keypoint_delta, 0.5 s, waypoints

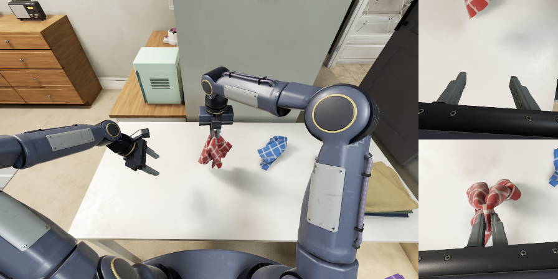R 21 517 478, 0 100 3, 100 0 5, 10. L -205 615 412, 49 87 8, 17 0 -99, 69. Base. Head 0 49. Camera 1577, 0 75 66, 100 0 0

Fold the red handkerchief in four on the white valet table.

R490485551505501493496501491 L500500500 B500500500 E498500
